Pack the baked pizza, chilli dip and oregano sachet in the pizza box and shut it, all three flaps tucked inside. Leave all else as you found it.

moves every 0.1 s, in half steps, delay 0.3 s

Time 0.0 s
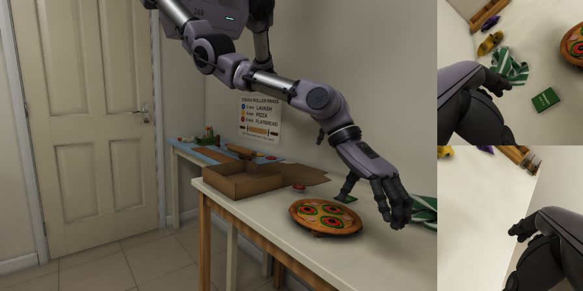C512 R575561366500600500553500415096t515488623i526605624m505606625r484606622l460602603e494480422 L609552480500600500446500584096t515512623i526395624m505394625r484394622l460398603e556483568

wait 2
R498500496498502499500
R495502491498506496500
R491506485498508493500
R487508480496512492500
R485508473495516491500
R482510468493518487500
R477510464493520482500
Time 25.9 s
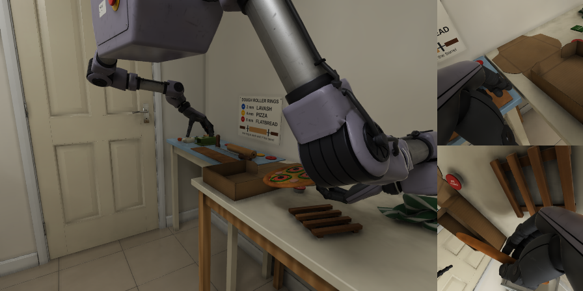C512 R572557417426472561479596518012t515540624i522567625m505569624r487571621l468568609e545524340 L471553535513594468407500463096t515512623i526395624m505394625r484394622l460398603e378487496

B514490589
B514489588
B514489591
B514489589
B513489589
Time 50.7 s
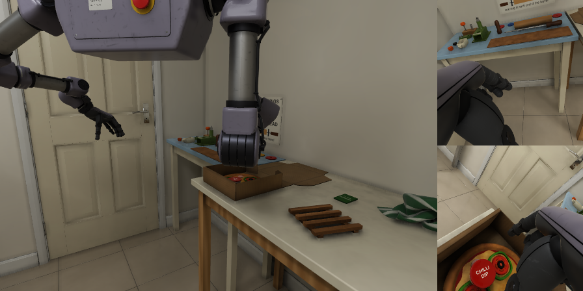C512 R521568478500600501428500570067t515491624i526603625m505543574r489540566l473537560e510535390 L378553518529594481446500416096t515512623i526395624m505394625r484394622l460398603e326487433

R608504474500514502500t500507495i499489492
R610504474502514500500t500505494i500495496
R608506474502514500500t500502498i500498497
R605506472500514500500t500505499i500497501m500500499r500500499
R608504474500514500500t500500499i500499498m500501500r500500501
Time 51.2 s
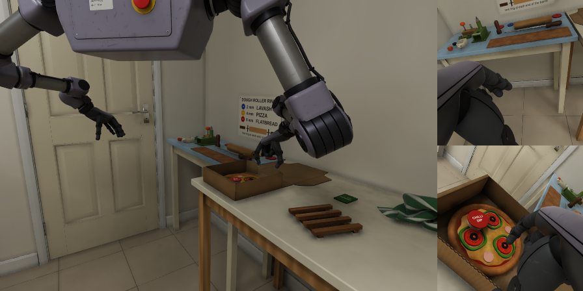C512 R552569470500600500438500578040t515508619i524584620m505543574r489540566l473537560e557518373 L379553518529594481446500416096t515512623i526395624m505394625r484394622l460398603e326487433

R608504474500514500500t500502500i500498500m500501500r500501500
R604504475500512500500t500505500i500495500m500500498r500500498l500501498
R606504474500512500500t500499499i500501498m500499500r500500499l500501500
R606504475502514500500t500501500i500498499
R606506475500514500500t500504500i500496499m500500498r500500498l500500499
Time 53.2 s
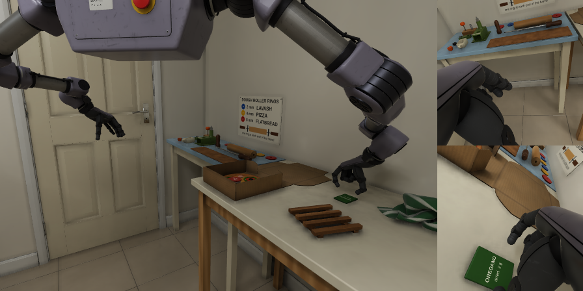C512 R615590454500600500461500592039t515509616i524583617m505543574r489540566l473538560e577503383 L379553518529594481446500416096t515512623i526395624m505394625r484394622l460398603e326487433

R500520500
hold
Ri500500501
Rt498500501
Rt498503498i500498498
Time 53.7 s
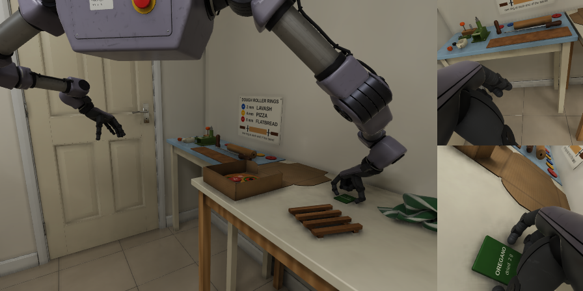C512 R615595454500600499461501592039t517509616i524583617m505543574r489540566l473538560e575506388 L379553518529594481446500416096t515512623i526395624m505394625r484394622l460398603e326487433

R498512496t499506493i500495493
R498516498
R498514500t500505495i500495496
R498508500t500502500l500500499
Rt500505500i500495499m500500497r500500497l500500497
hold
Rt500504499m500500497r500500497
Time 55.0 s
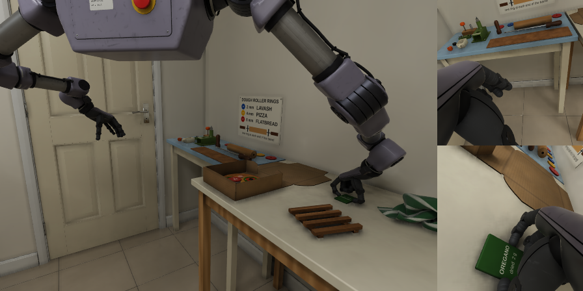C512 R615598454500600499461501592027t516517608i524576609m505543569r489540561l473538556e574508389 L379553518529594481446500416096t515512623i526395624m505394625r484394622l460398603e326487433

hold
Rt501505499i500495499m500501498r500501499l500501498
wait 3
R498500498
R500492498
R500486498
R502480500
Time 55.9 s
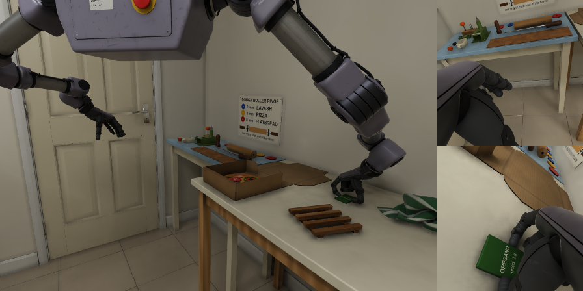C512 R615598454500600499461501592026t516518608i523574609m505544565r488542558l473539552e574508389 L379553518529594481446500416096t515512623i526395624m505394625r484394622l460398603e326487433

R500474500
R500464502
R500454500
R500442500
R500434500
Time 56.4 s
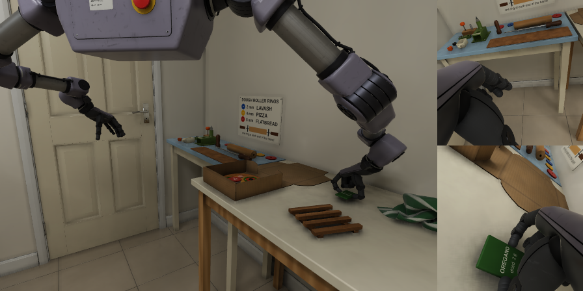C512 R615592454501600499461501592025t516518608i523573609m505544565r488542558l473539552e576504384 L379553518529594481446500416096t515512623i526395624m505394625r484394622l460398603e326487433

R500428500
R500444500
R500470500
R498494500
hold
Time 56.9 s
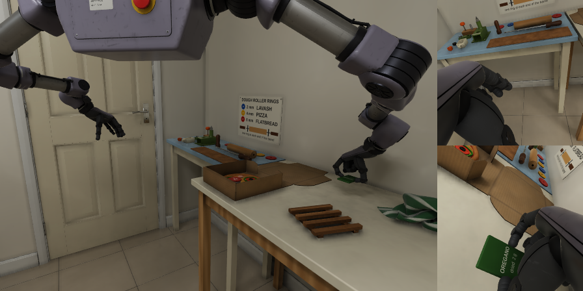C512 R615576454501600499461501592025t516518608i523573609m505544565r488542558l473539552e585489376 L379553518529594481446500416096t515512623i526395624m505394625r484394622l460398603e326487433

hold
R462498517500496500500
R422498534500490500500
R399498543500486500500
R401498543500486500500
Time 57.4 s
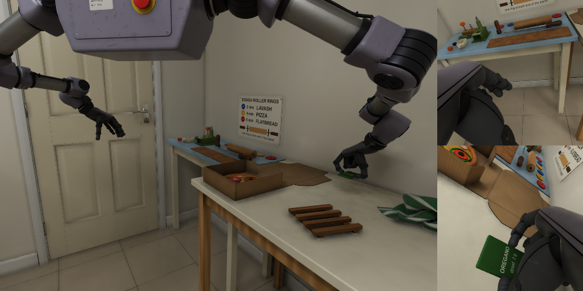C512 R615575454500600499461501592025t516518608i523573609m505544565r488542558l473539552e585488375 L379553518529594481446500416096t515512623i526395624m505394625r484394622l460398603e326487433

R403496543500486500500
R403498543500486502500
R401498545502486502500t500505500l500501500
R403498545502486500500
R403498543500486500500
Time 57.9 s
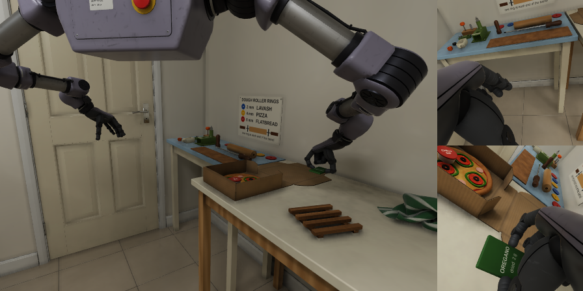C512 R590574465501600499451501587025t516518608i523573609m505544565r488542558l473539552e579497374 L379553518529594481446500416096t515512623i526395624m505394625r484394622l460398603e326487433

R403498543500486500500
R405498542500486500500t500503499i500497500
R403498543500486500500
R403498543498486500500t500499500i500499501m500499510r500498508l501498508
R403498543498486500500t500502501i500497502
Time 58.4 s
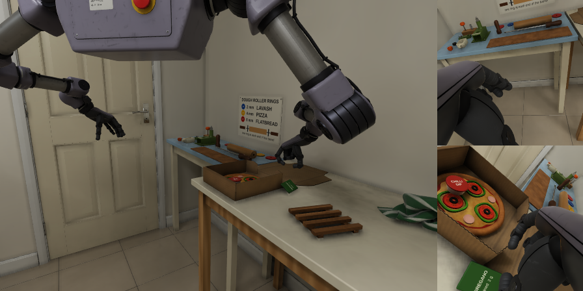C512 R562574478501600500439500579018t516524608i523570608m505544565r488542558l472540552e558520382 L379553518529594481446500416096t515512623i526395624m505394625r484394622l460398603e326487433

R405496542500486500500i500496501
R441496528t500503500i500496500
R477498511t500503500i500495500
Rt500503500i500495500
R502502498t500503500i500495500
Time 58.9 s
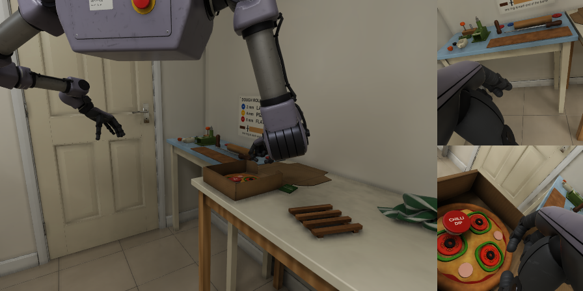C512 R539573488500600500431500572013t516526608i523565610m505543574r489540566l473538560e534532396 L378553518529594481446500416096t515512623i526395624m505394625r484394622l460398603e326487433

Rt500503500i500495500
R500500500t500503500i500495500
Rt500503500i500495500
Rt500504500i500495500
Rt500504500i500495500
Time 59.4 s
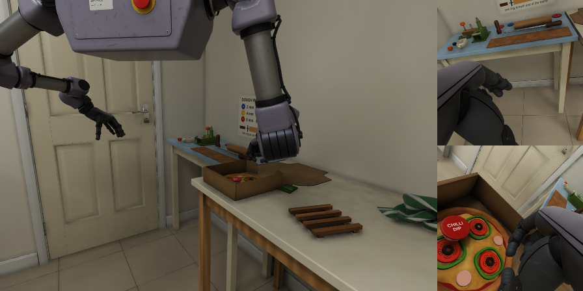C512 R540573488501600500431501572005t516530609i522557610m505543574r489540566l473538560e534532396 L379553518529594481446500416096t515512623i526395624m505394625r484394622l460398603e326487433

Rt500504500i500495500
Rt500504500
R517500494t500499500i501508500
R546500484500504500500t499494500i501513500
R573502475500506500500t499490501i501515500
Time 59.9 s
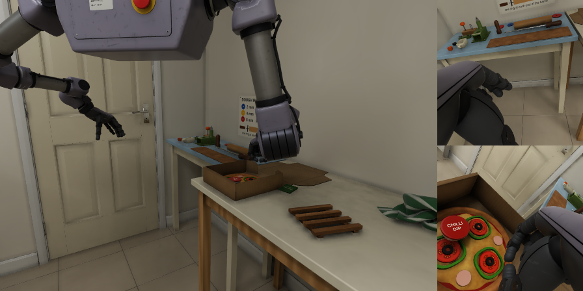C512 R540573488501600500431501572000t516536609i521550610m505543574r489540566l473538560e534532396 L379553518529594481446500416096t515512623i526395624m505394625r484394622l460398603e326487433

R583502469500506500500t500489500i501513500
R581502470500506500500t500488500i501512500
R577504472500506502500t500489500i501511500
R577502472502506502500t500488504i501511504
R581502472502506500500t500489508i501510508
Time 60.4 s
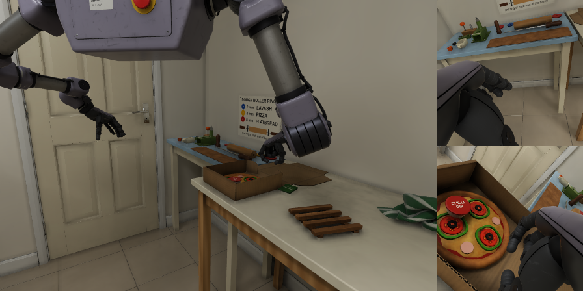C512 R556573482501600499434501575017t515524609i523569610m505543574r489540566l473538560e552525388 L379553518529594481446500416096t515512623i526395624m505394625r484394622l460398603e326487433

R564500478500504500500
R531502488
Rt500499501i500501501
hold
R500500500
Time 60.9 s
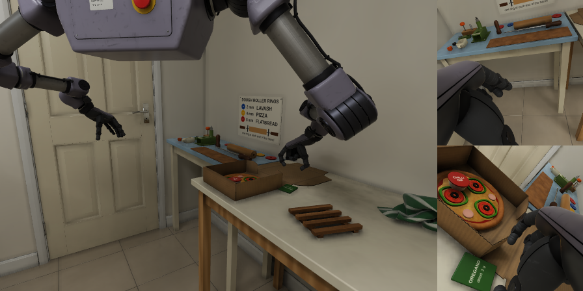C512 R572574476500600500437500577038t515510616i524583617m505543574r489540566l473538560e565515383 L379553518529594481446500416096t515512623i526395624m505394625r484394622l460398603e326487433

R503510508502500502500
R502530518506498503500
R499548520506496503500
R498556512504498501500
R499556504
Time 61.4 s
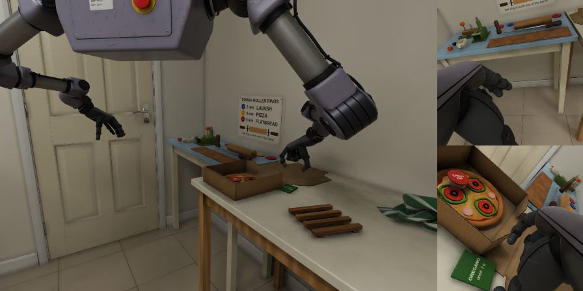C512 R573577477499600502436498577039t515509617i524583618m505543574r489540566l473538560e564516385 L379553518529594481446500416096t515512623i526395624m505394625r484394622l460398603e326487433

R498552498
R498544498
R496536499
R498530498
R496528497
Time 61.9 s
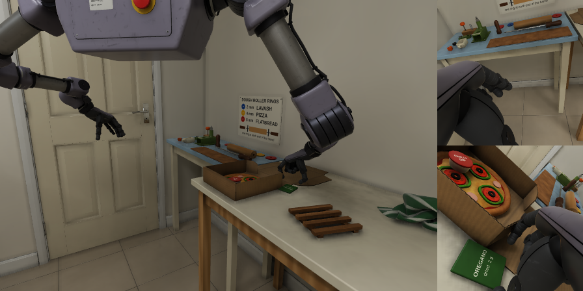C512 R572590479498600504436496576039t515509617i524583618m505543574r489540566l473538560e558521390 L379553518529594481446500416096t515512623i526395624m505394625r484394622l460398603e326487433

R498520496
R498510498
hold
hold
R500512498t500504495i500496495
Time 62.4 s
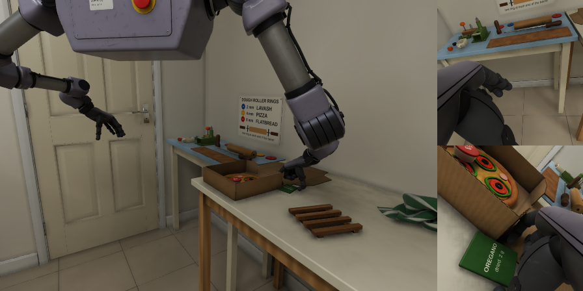C512 R571595479498600504436496576039t515509616i524584617m505543574r489540566l473538560e555523392 L379553518529594481446500416096t515512623i526395624m505394625r484394622l460398603e326487433

R499516496t500506493i499495493
R499516496t500506493i499494493
R499512496t500502499i500498500
R502508498t501504499i500495499m500500498r500500499l500500498
Rt500505499i499494499m500500497r500500497
Rm500500497l500500497
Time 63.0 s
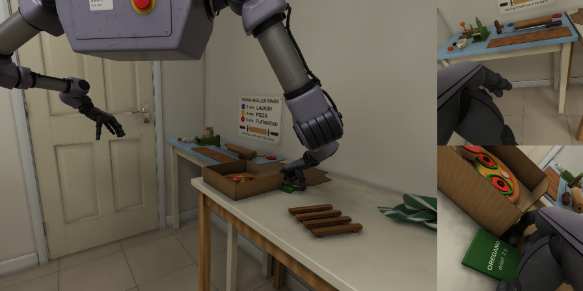C512 R571597479498600504436496576031t515515609i524579610m505543574r489540566l473538560e555523393 L379553518529594481446500416096t515512623i526395624m505394625r484394622l460398603e326487433

Rm500500497r500500497
Rt501505499i500495500m500500497r500500497l500500498
Rm500500497l500500498
Rm500500497r500500497l500500498
R501504496
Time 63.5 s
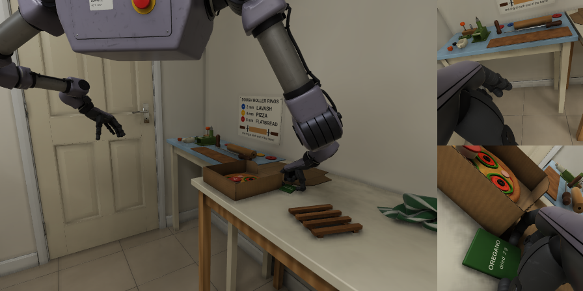C512 R572597479498600504436495576028t515517608i524577609m505544571r489540562l473538557e555523393 L379553518529594481446500416096t515512623i526395624m505394625r484394622l460398603e326487433

Rm500500497r500501498l500501498
hold
hold
Rt500503500i500495499m500501499r500501499l500501498
hold
hold
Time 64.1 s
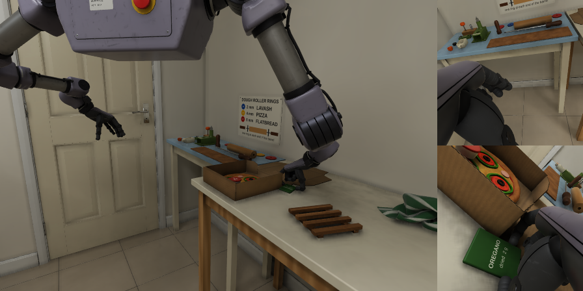C512 R572597479498600504436495576026t516519608i524576609m505544566r488541558l473539554e555523393 L379553518529594481446500416096t515512623i526395624m505394625r484394622l460398603e326487433

R501500496
R503492496
R505484495
R505478495
R503472496
R503462496498500500500t500504499i500496500r500501500
R504448498
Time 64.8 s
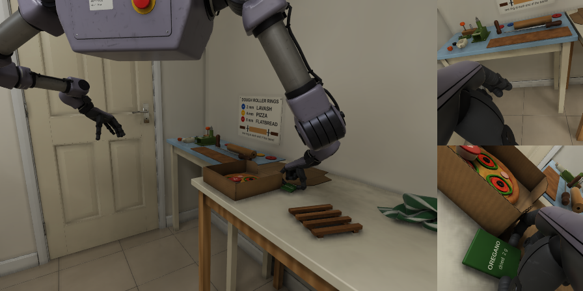C512 R572595478498600504436496577025t515519608i523574609m505545565r488542558l472540552e556522391 L379553518529594481446500416096t515512623i526395624m505394625r484394622l460398603e326487433

R506436497498500498500
R503428496496500499500
R503422496496500499500
R502436498496498499500
R502468500
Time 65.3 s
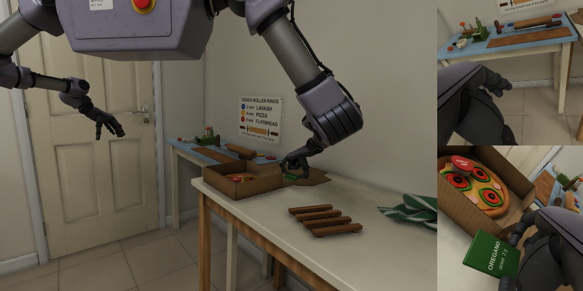C512 R573581476499600501436498577025t515519608i523573609m505545565r488543558l472540552e563517385 L379553518529594481446500416096t515512623i526395624m505394625r484394622l460398603e326487433

hold
hold
hold
R464500517500498500500
R426500534500494500500
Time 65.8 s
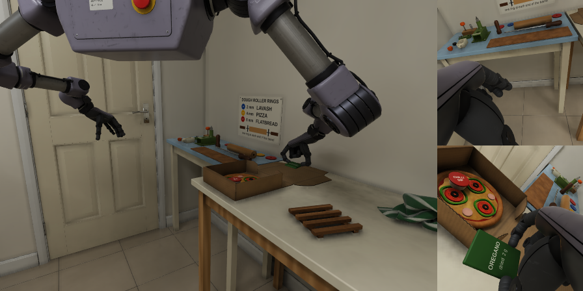C512 R574572476500600500435500576024t515519608i523573609m505545565r488543558l472540552e568513383 L379553518529594481446500416096t515512623i526395624m505394625r484394622l460398603e326487433

R403502543502492500500t501505499i500496499
R403500543500492500500
R408500540500492500500
R407498542500492500500
R407500542500492500500
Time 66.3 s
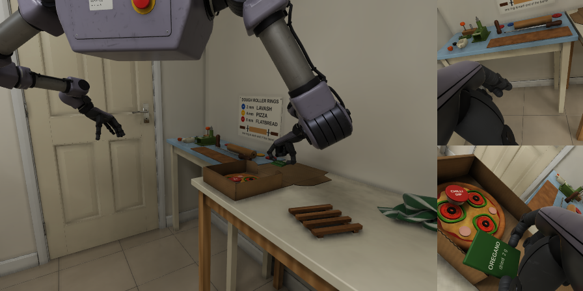C512 R557572484500600500432500573024t515520608i523573609m505545565r488543558l472540552e553524391 L379553518529594481446500416096t515512623i526395624m505394625r484394622l460398603e326487433

R408502540500492500500
R427518531
R448538523500496500500
R471558512
R490568503
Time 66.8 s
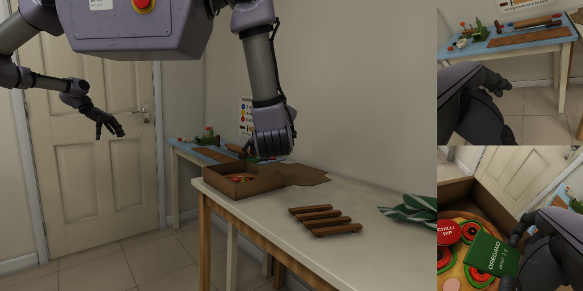C512 R536573493500600500427500569024t515520608i523573609m505545565r488543558l472540552e532532402 L379553518529594481446500416096t515512623i526395624m505394625r484394622l460398603e326487433

R500564498
R502550498
R500536500
R500528500t501503500
Rt500501500i500499500
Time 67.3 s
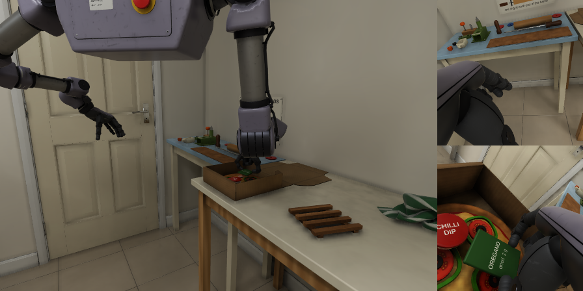C512 R531588495500600500426500568024t515520608i523573609m505545565r488543558l472540552e522534407 L379553518529594481446500416096t515512623i526395624m505394625r484394622l460398603e326487433

Rt500499500i500501500
R500496500
R500496500t500499500i500501500
R500496500t500499500i500502500
R500494500t500497500i500503501
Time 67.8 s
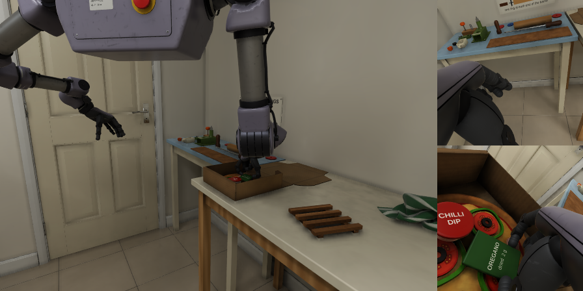C512 R531592495500600500426500568025t515519609i523574609m505545565r488543558l472540552e522534407 L379553518529594481446500416096t515512623i526395624m505394625r484394622l460398603e326487433

R500482500t500493505i500507506m500499503r500499502l500499502
R500472500m500499505r500499505l500499504
R500478500m500500506r500499505l500498505
Rm500500506r500499505l500499505
Rr500499504l500499504
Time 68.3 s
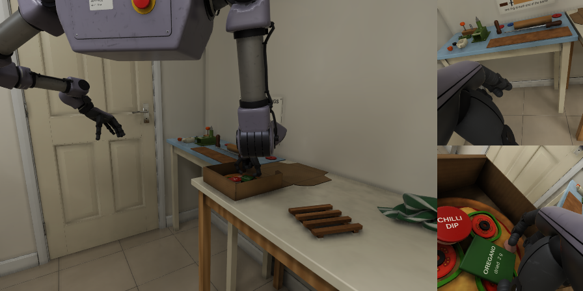C512 R531588495500600500426500568034t515513612i524581614m505544567r488542560l473539554e522534407 L379553518529594481446500416096t515512623i526395624m505394625r484394622l460398603e326487433

Rm500500503r500499503
R500494500
R500468500m500500501
R500440500
R502424502
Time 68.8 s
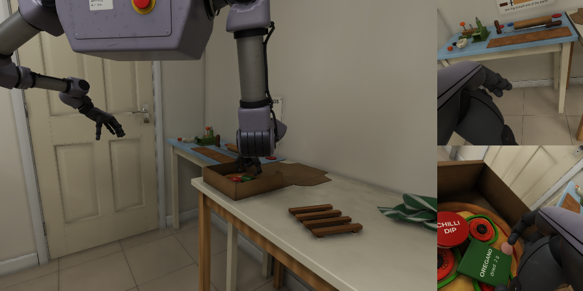C512 R531587495500600500426500568036t515511614i524581615m505544574r489540566l473537559e522534406 L379553518529594481446500416096t515512623i526395624m505394625r484394622l460398603e326487433

R502428502
R500454500
hold
hold
hold
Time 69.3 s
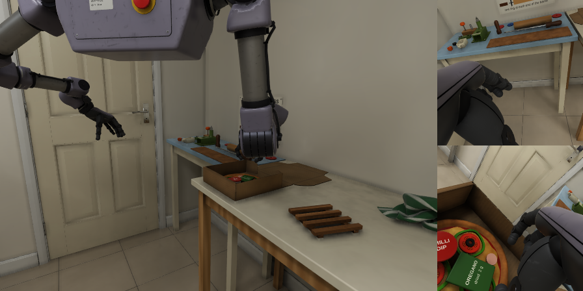C512 R531571496500600501427500568036t515511614i524581615m505544574r489540566l473537559e524533406 L379553518529594481446500416096t515512623i526395624m505394625r484394622l460398603e326487433

hold
Rt500498502i500503503m500500504r500500501
R500500500t500492508i501511509m500501521r500498514l500498506
Rt500483510i502519509m500522542r500507537l500501527
Rt500480507i502519505m500555545r497544554l496525546
Ri501510501m500554529r495561542l489556541
Ri500504500m500538509r496553519l488559519
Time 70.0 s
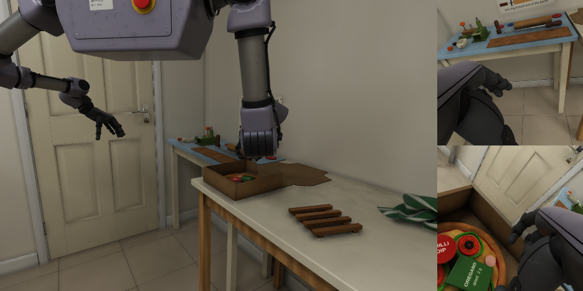C512 R531571495500600500426500568045t515506619i524590622m505543587r489538574l473536563e524533406 L379553518529594481446500416096t515512623i526395624m505394625r484394622l460398603e326487433

Rt500497499i500502500m500519500r498525501
Rr499513498l496517494
Rl498508496
hold
hold
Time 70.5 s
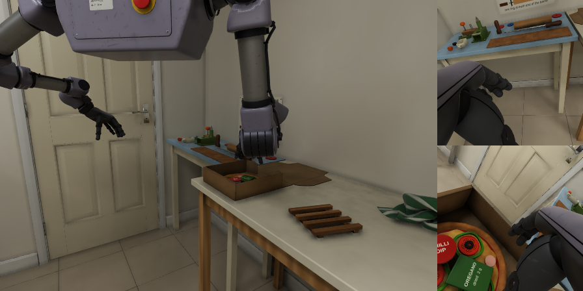C512 R531571495500600500426500568096t515488623i526606624m505603625r485599623l462596606e524533406 L379553518529594481446500416096t515512623i526395624m505394625r484394622l460398603e326487433

hold
hold
hold
R483490496495510507500t501502501i500499500m500498500r500499500l500499501 L537502489498502496500t500498501i500502501m500502500r500502500l500501501
R466482490490520515500 L576504478495502495500
R460480487488524520500 L597506472495502493500
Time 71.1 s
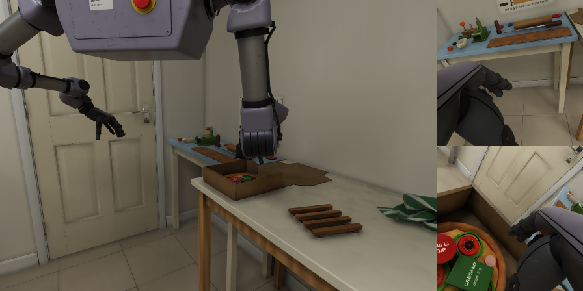C512 R531571495500600500426500568096t515487623i526605625m505606625r484606622l460602603e524533406 L379553518529594481446500416096t515512623i526395624m505394625r484394622l460398603e326487433

R462482487489524522500 L597506470495504493500
R458482487489524522500 L595504472495504493500
R458482487489524522500 L595506472495504493500
R460482487488524520500 L593506472495502493500
R458482487489524522500 L595506472495504493500
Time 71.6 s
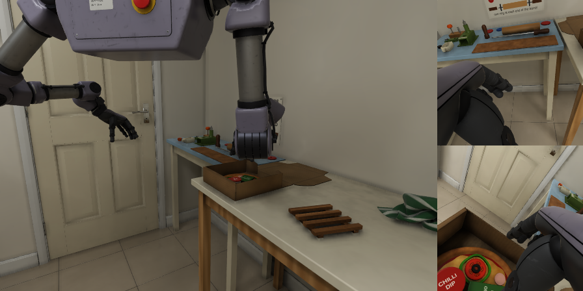C512 R522567493485599493440496580096t515489624i525600626m505605625r484605622l461601604e520534404 L398554512533591477444500417096t515510624i526396625m505396625r484396622l461399604e336503428

R460482485489524522500 L595504474495504493500
R460482485488524520500 L595506474495504493500
R460482485486524520500 L595506472495504493500
R458482487489524522500 L595506472495504493500
R460482485489524522500 L595504474495504493500
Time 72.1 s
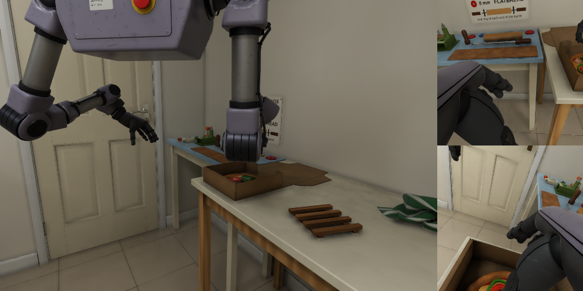C512 R509562489464593489461496592096t515489624i525600626m505605625r484605622l461601604e511535399 L425556504539587472442500419096t515510624i526396625m505396625r484396622l461399604e370529421

R462484487488522520500 L590504475495502493500
R475490491494514513500 L556502483
L519500494
L500500500
hold
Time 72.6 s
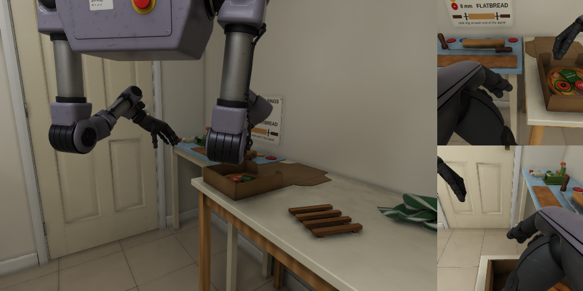C512 R499557485447584489480500598096t515489624i525600626m505605625r484605622l461601604e501534394 L447557497544584467440500420096t515510624i526396625m505396625r484396622l461399604e403535416

hold
hold
L500500500
hold
L502500500
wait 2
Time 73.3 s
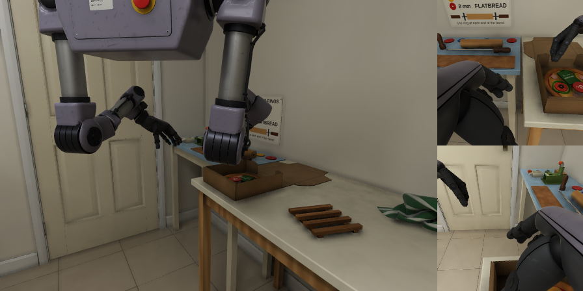C512 R499557485447584489480500598096t515489624i525600626m505605625r484605622l461601604e501534394 L447557497544584467440500420096t515510624i526396625m505396625r484396622l461399604e403535416

hold
B501500497
B504502490
B509504478
B514506466
B519507455
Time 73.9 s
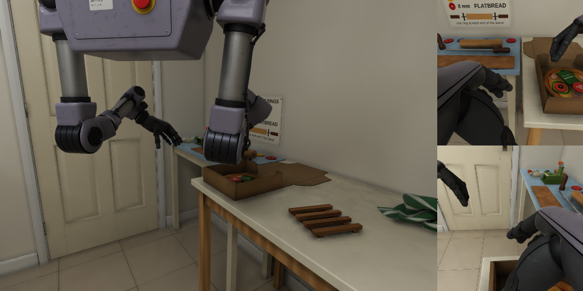C512 R500557485446584490481500598096t515489624i525600626m505605625r484605622l461601604e501534394 L448557497543584467439500421096t515510624i526396625m505396625r484396622l461399604e404535417

B523509444
L500500502 B527510435
B530511428
B532511423
B534512419
